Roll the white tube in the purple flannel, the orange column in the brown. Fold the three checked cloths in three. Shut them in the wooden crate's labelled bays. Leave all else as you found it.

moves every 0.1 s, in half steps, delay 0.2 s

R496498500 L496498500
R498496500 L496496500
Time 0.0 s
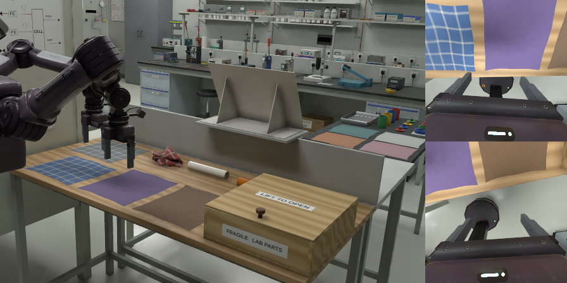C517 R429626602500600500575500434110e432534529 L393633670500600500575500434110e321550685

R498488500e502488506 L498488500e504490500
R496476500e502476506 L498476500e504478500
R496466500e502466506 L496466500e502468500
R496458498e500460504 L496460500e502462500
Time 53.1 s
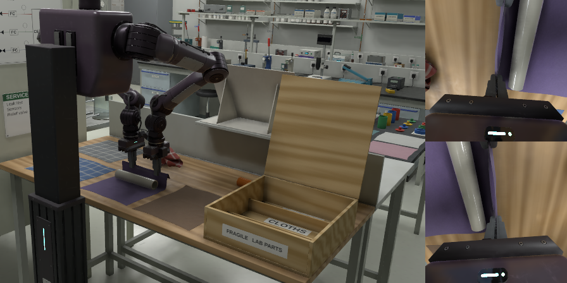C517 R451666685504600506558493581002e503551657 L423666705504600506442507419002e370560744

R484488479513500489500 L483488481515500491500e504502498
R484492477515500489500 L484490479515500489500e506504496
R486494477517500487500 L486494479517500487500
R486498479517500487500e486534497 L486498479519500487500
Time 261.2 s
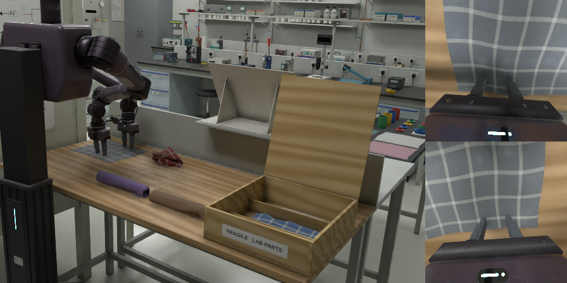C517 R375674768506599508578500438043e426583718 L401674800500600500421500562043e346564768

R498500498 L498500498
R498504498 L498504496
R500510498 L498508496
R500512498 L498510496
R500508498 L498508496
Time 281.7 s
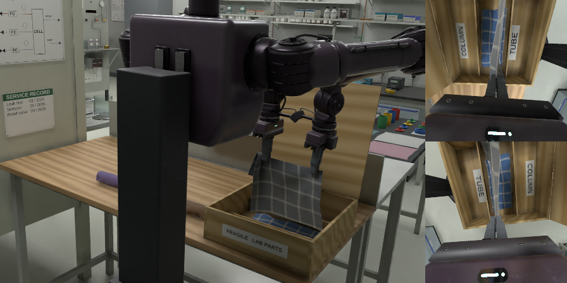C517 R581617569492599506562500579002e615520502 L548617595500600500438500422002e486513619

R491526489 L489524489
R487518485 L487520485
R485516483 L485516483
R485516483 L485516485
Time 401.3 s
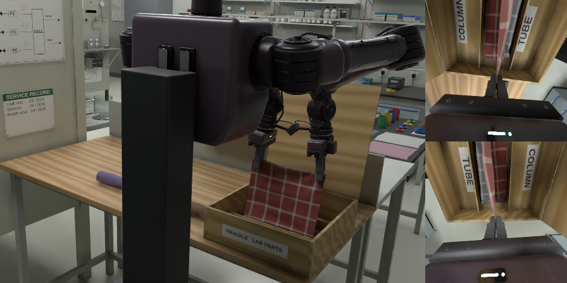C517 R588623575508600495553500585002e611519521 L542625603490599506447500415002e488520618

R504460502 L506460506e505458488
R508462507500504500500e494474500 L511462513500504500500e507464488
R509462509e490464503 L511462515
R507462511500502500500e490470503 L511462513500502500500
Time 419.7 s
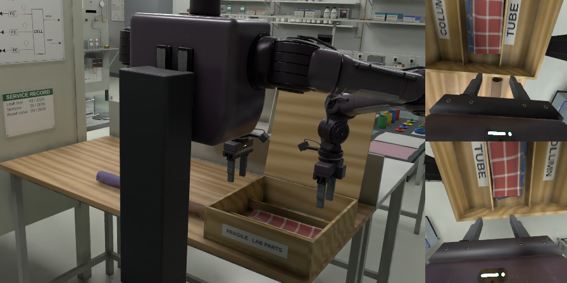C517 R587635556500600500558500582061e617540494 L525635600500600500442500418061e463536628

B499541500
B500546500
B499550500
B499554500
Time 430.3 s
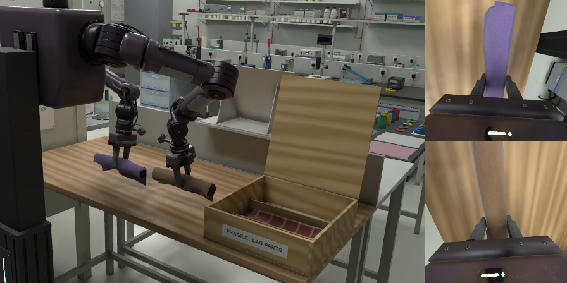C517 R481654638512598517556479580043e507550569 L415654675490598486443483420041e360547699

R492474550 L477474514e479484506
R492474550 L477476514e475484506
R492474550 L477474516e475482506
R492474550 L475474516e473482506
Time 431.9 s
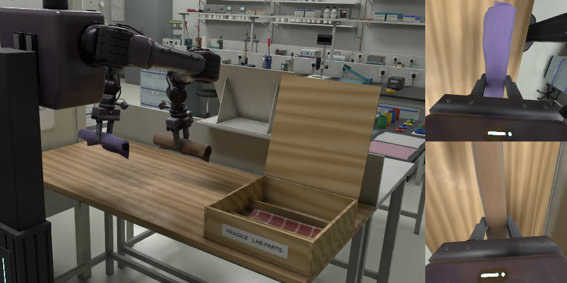C517 R477633683512598517557479580043e495545605 L396633690490598486443483420041e336532702

hold
R500496496
hold
hold
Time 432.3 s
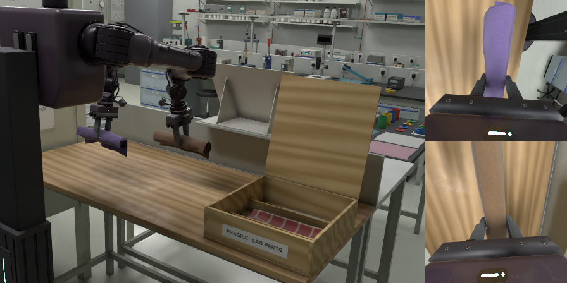C517 R476631687512598517556479580043e493543608 L394631691490598486443482420041e335531702

hold
hold
R500498494
L502496496
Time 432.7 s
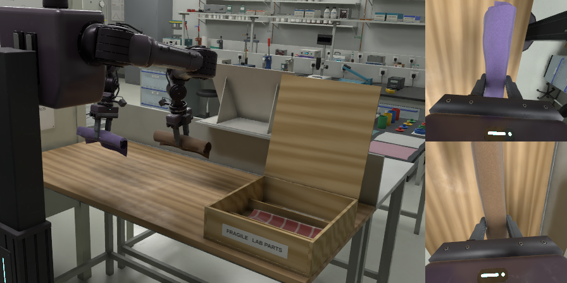C517 R476631687512598517556479580043e493543608 L394631691490598486443483420041e335531702

R500498494
hold
hold
hold
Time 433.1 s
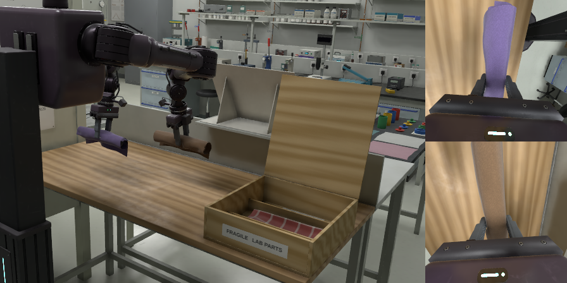C517 R476631687512598517556479580043e493543608 L394631691490598486443483420041e335531702

hold
B500497500
B500492500
B500485500
B500478500
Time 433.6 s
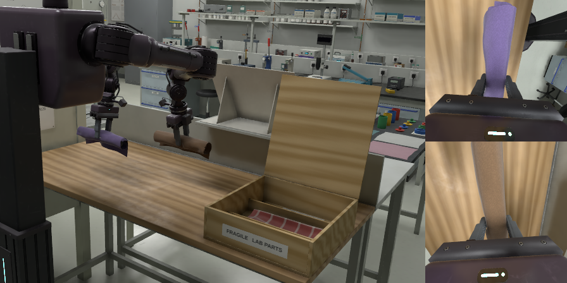C517 R477631686513598517556479580043e493543608 L395631691490598486443483420041e335531702

B500471500
B499464500
B499458500
B500453500
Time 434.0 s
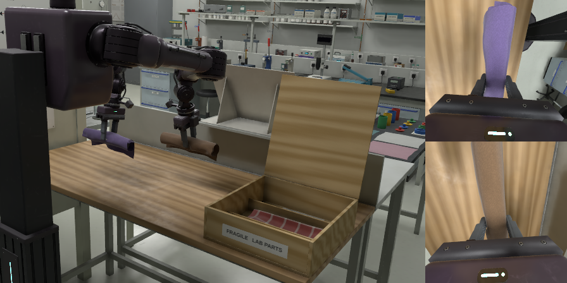C517 R486631680512598517556479580043e501543602 L404631684490598486443482420041e343531697

B500449501
B499445501
B499441500
B500438500
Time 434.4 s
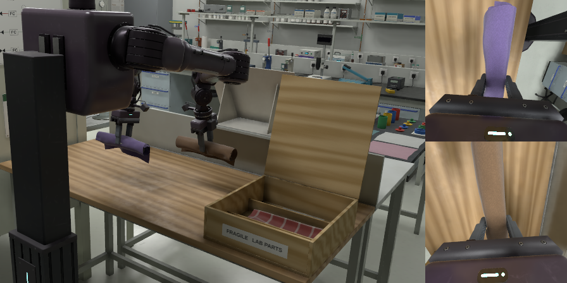C517 R503631668512598517556479580043e517543590 L421631672490598486443483420041e359531685

B500436501
B499435501
B499435500
B500435500
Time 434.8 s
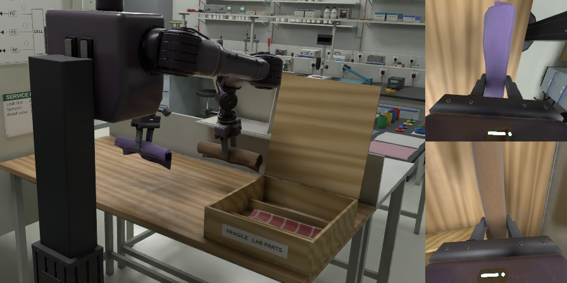C517 R526631651512598517556479580043e539543575 L443631655490598486443483419041e381531669

B500436500
B499438501
B499441501
B500444500
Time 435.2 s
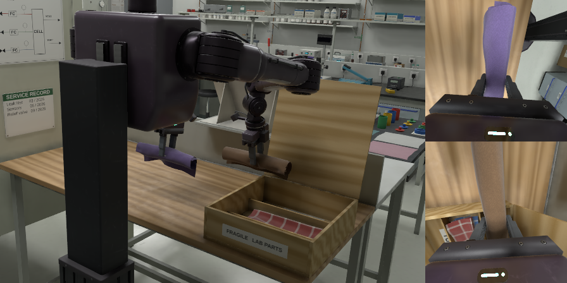C517 R549631635512598517556479580043e563543558 L467631639490598486443483419041e405531652

B500448500
B500453500
B500458500
B499464500
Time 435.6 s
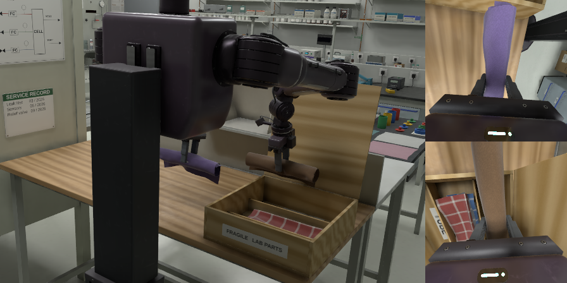C517 R569631620512598517556479580043e583543544 L487631624490598486444483419041e425531637

B499470501
L494496500500500498500 B500477501
B500484500
B500491500
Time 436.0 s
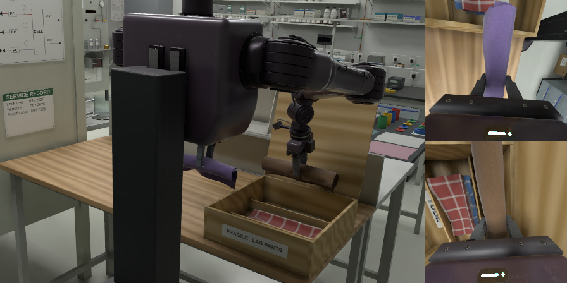C517 R581631612512598517556479580043e597543534 L499631615490598486444483419041e438531628

hold
hold
hold
hold
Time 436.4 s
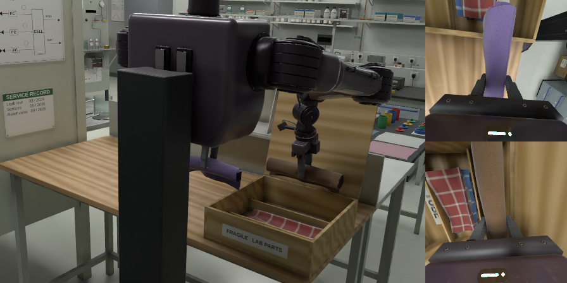C517 R584631610512598517556479580043e600543532 L502631614490599486444483419041e441531625

hold
hold
hold
hold
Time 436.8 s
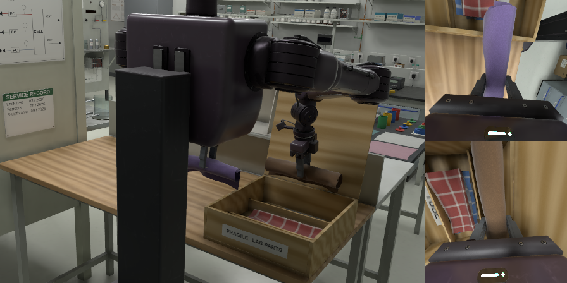C517 R583631610512598517556479580043e600543532 L501631614491599486444483419041e441531625

hold
R498502496
R498508496
R498520494
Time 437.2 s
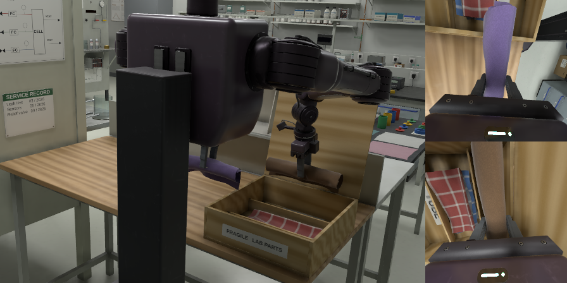C517 R583631610512598517556479580043e600543532 L501631614490599486444483419041e441531625

R500530494
R500540494
R498546494
R498548494
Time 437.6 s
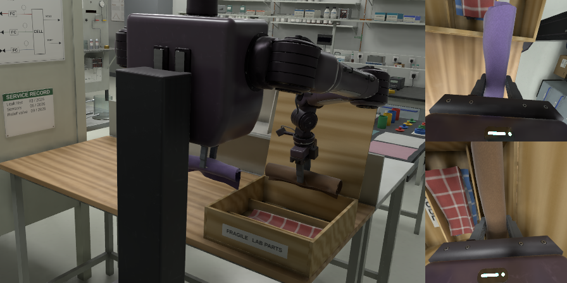C517 R583637610512598517556479580043e600546532 L501631614491599486444483419041e441531625

R501546492502502500500
R501544492
R498542494
R498538494
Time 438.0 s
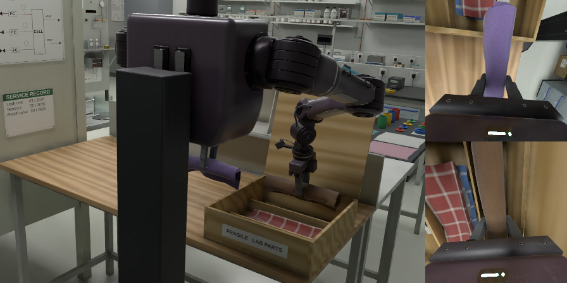C517 R583649609512598517557479580043e598551532 L501631614491599486444483419041e441531625

R498532496
R500530496
R500528498
R500524500
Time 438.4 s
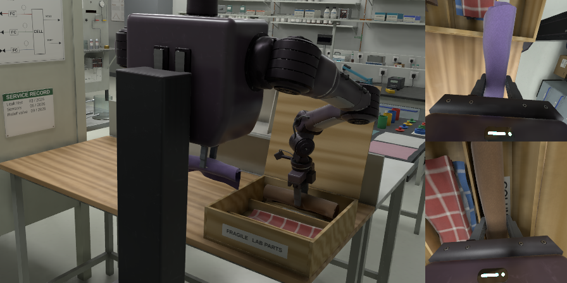C517 R583657609512598517557479580043e595556532 L501631614491599486444483419041e441531625

R502520500
R504516500
R502514500
R504512502
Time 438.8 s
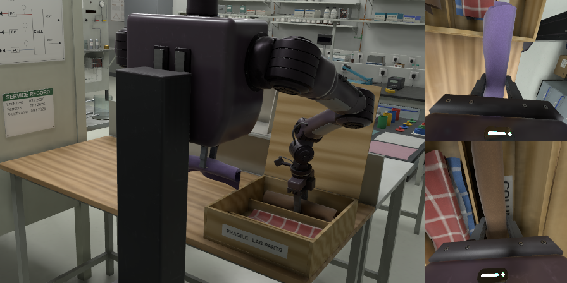C517 R584663609512598517557479580043e593559533 L501631614491599486444483419041e441531625

R506510504
R506508504
R504508504
R506508504502500500500
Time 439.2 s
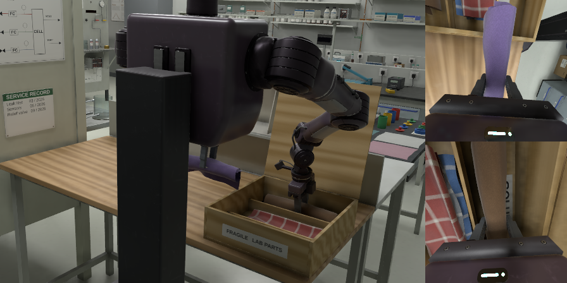C517 R585667611512598517557479580043e590561535 L501631614491599486444483419041e441531625

R506508504502500498500
R504506502
R504506502
R504506500
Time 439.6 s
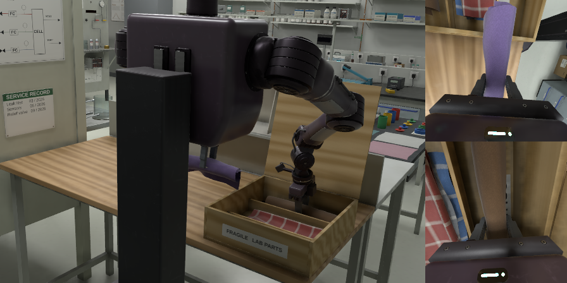C517 R586669613513598518556478580043e588562536 L501631614490599486444483419041e441531625

R500502498502500500500
R500500498
hold
hold
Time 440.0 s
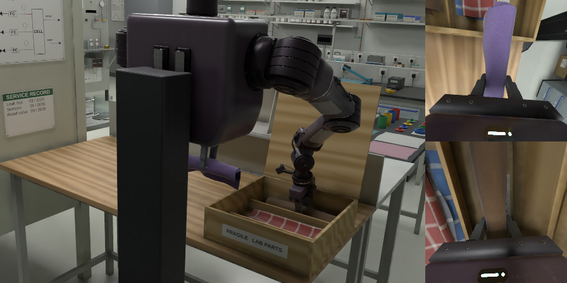C517 R586671613513597519557477579043e586563537 L501631614491599486444483419041e441531625

hold
R500500496500500500510
hold
R500498496500500500504
hold
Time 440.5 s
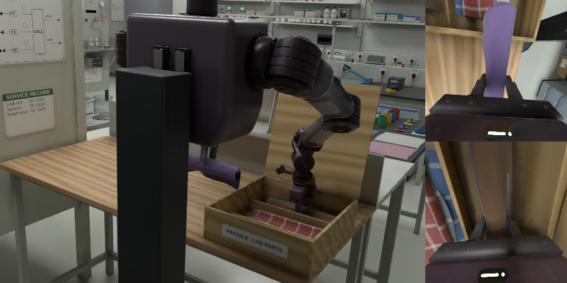C517 R586671614513597519557477579043e586563537 L501631614491599486444483419041e441531625

hold
hold
R500498496500500500504
hold
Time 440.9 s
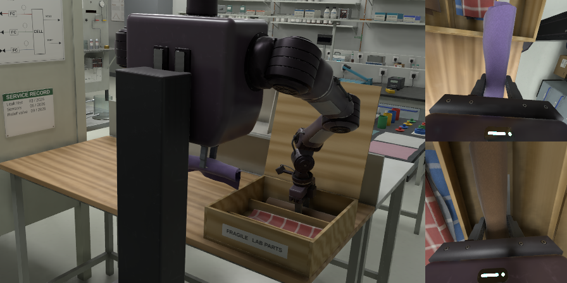C517 R586671614513597518556478579047e586563537 L501631614491599486444483419041e441531625

hold
hold
R500498496500500500504
hold
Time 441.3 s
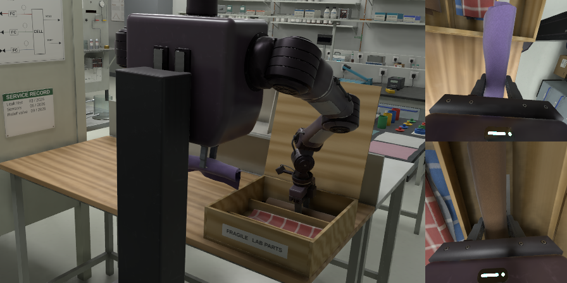C517 R586671614513597518556478579051e586563537 L501631614491599486444483419041e441531625

hold
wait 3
R500496496
R498494494
R498490494
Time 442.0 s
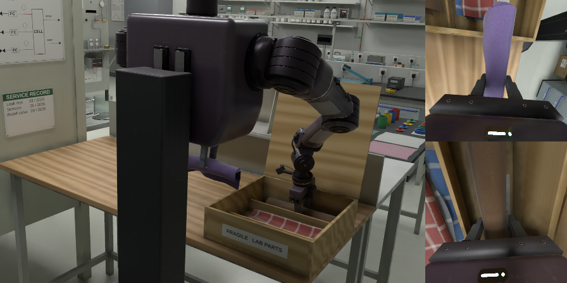C517 R586671614513597518556478580055e585563537 L501631614491599486444483419041e441531625

R498484494
R496478494
R497474492e510484501
R497470490e512482499
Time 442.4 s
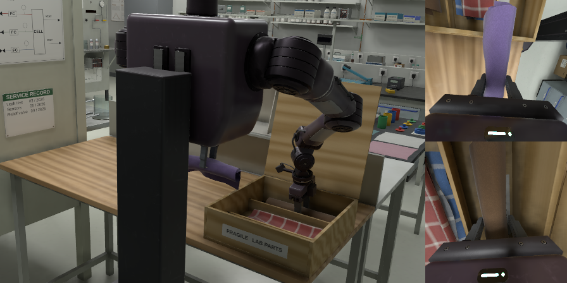C517 R586669613513597518556478579055e587562537 L501631614491599486444483419041e441531625

R497468492e512484497
R497468492e512486497
R495464490e514484495
R495454488e517480493
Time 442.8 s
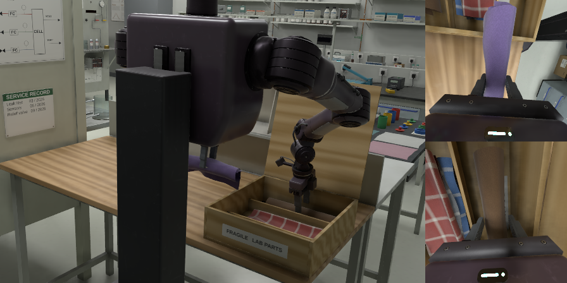C517 R585663612513597518556478579055e591559535 L501631614491599486444483419041e441531625

R493444485e519476491
R493436485e521472492
R489434483
R491432485
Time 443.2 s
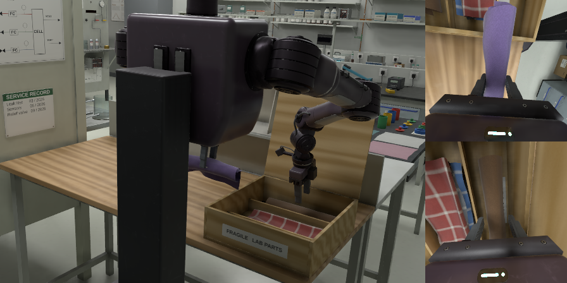C517 R584652610513597518556477579055e596554532 L501631614491599486444483419041e441531625

R493440485
R493450487
R497466490
R496480494
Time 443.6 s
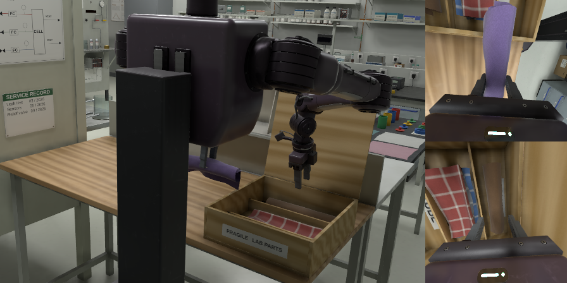C517 R582638607513597519556477579055e601548530 L501631614491599486444483419041e441531625

R498490496
hold
R500498496
hold
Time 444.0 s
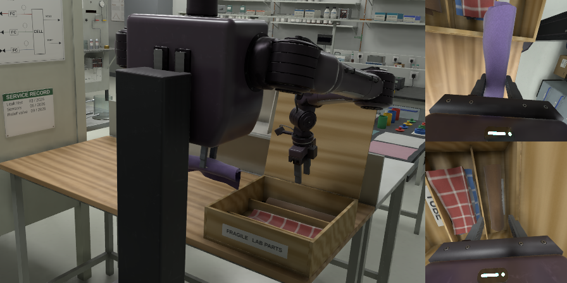C517 R582635607513597518556478579055e602546529 L501631614491599486444483419041e441531625

hold
R500492496500496500500 L503496492
R500484496498492500500 L505496488
R500470496498486500500 L511496481
R498458496496478500500 L518496471
R500444494494472500500e504458506 L523496464
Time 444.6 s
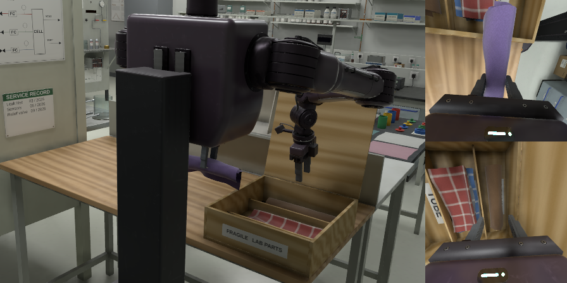C517 R582632606512598518553478582055e602545529 L502631613490599486444483419041e442531625

R498438494492468499500e501440512 L525496460e538494501
R500436494492466497500e499438512 L525496460e540492501
R498434494492466499500e495434510 L525496460
R498434494492466499500e491426509 L525498458
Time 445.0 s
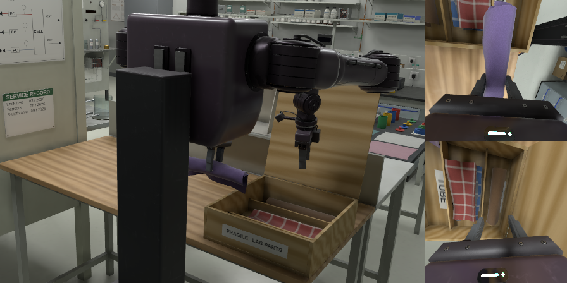C517 R582620606509598516533482593055e604536529 L507631605490599486444483419041e447531625

R498434494492466499497e487428509 L525498458500502500500
R499436492492468499500e483430507 L525496460
R498434494492468499500e477426506 L527496460e544496495
R498434494492466499500e473430506 L527498460e549488494
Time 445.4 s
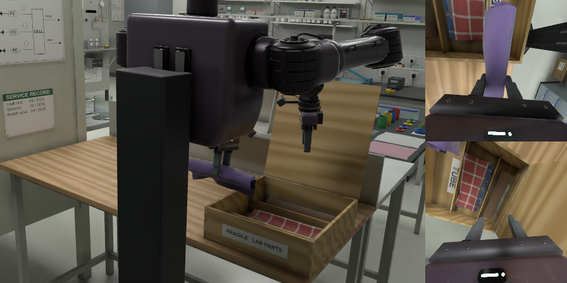C517 R582606605506599512508488599055e603520530 L513631597490599486443483420041e455532625

R496434494492466499500e474440504 L529498462e547494493
R494438494494466500500e478454502 L531498456e549506490
R492440495496466502500e476454500 L536500451e553510488
R492440495496468502500e472450500 L540500449
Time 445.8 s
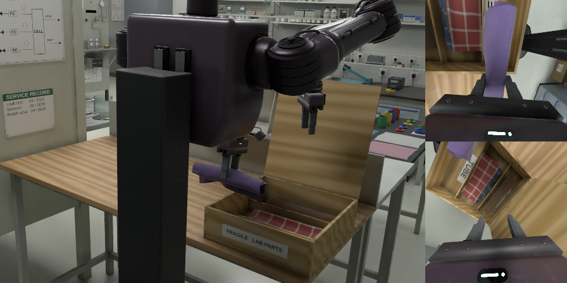C517 R581591604505600507482494598052e598504530 L519631588490599486443483420041e464530624

R492438495496468502500e472458502 L540500449
R490438495496466502500e474464502 L540500451
R488440495496466502500e468462504 L540502451
R488440495494466504500e460456503 L542502451
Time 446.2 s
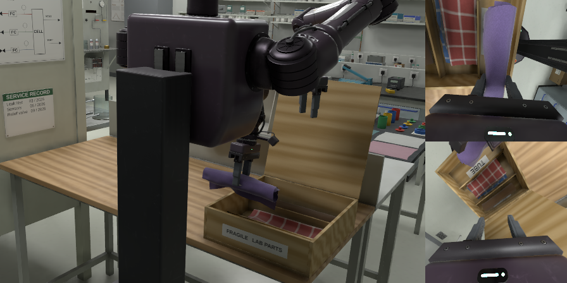C517 R580578604502600505457496590052e593494528 L528632577490599486443483420041e476533621

R488440495494466504500 L540502451
R488438497496466502500 L540500451
R488442495496468502500 L540502453
R488446495496470502500 L535500459
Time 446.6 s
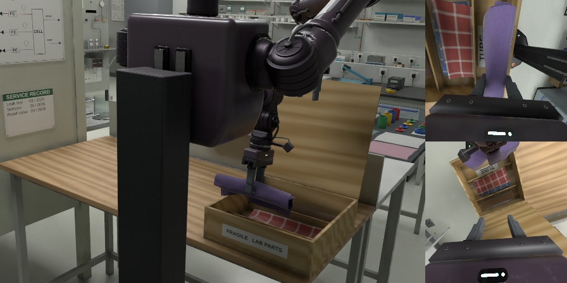C517 R578565603499600501435499576052e586484527 L538633567490599486443483420041e488535615

R490456497496474502500e457474507 L529500464
R492470497498484502500e464478505 L518500475e526498480
R494480498500490500500e476488504 L509498485e517490487
Re485496507 Le508492495
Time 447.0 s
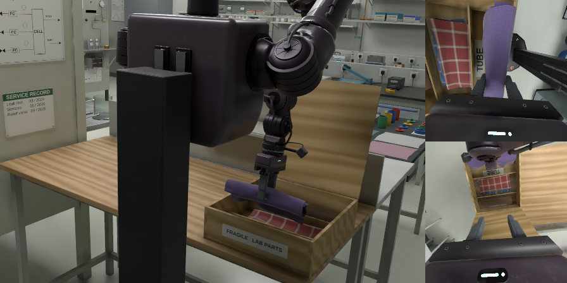C517 R576554603498600498420499560052e578478527 L545634558490598486443483420041e497538609

hold
L498498500
hold
hold
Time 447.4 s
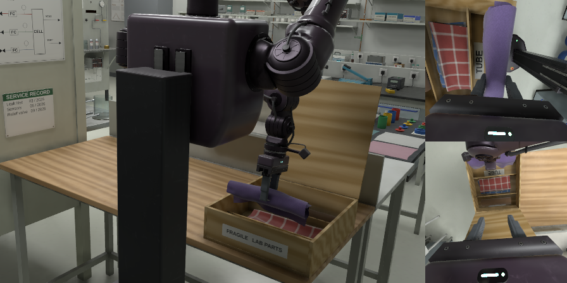C517 R576553603498600498418499558052e576475527 L546634557490599486443483420041e499537607

hold
R494498498 L496496500
L494496502
R494498500
hold
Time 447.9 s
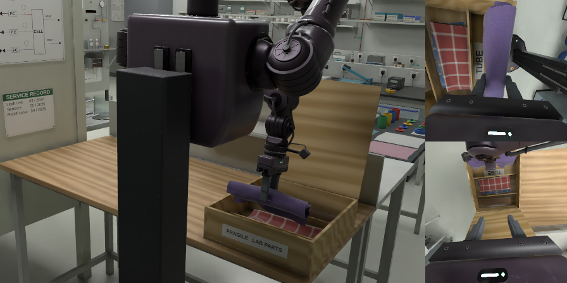C517 R576553603498600498418499558052e576475527 L546634557490599486443483420041e499537607

hold
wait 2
L498498498
L498502498
L498508500
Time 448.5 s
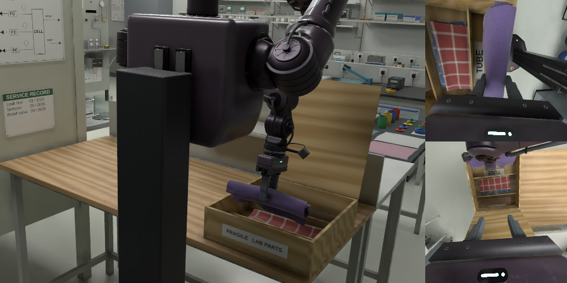C517 R575553603498600498418499558052e575475527 L546634557490599486443483420041e499537607

L498520500
L500530500
L500538500
L500544502
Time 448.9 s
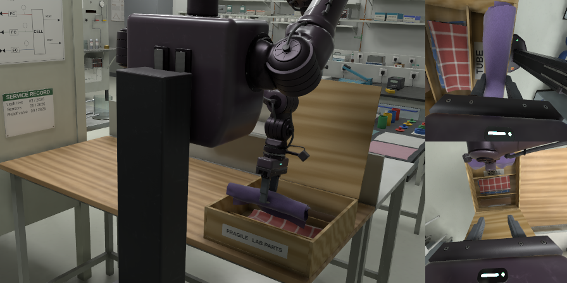C517 R575553603498600498418499558052e576475527 L546637557490599486443483420041e499538607

L498542502
L498534500
L498532498
L496532498
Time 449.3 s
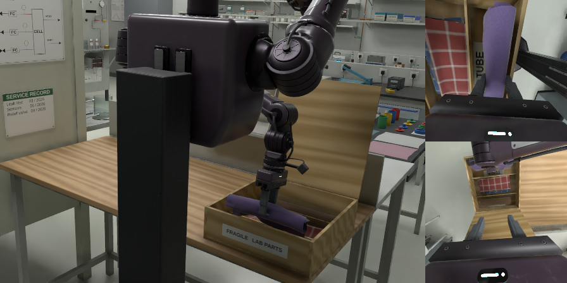C517 R575553603498600498418499558052e576475527 L546647558490598486443483420041e500544605

L498532500
L498532500e507514488
L498532500e509514487
L500530500
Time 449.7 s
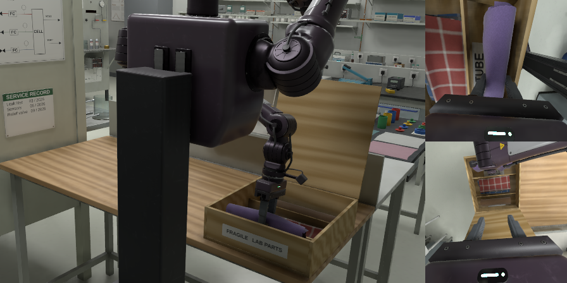C517 R575553603498600498418499558052e576475527 L546655558490599486443483420041e500548603

L500524502
L502516504
L502512506
L502510506
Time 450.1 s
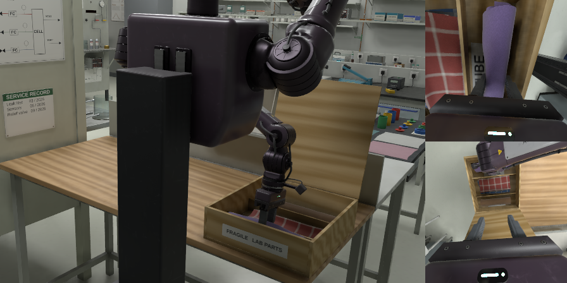C517 R575553603498600498418499558052e576475527 L547662558490599486443483420041e501552600

L504508506
L504508506
L502510506
L502510504
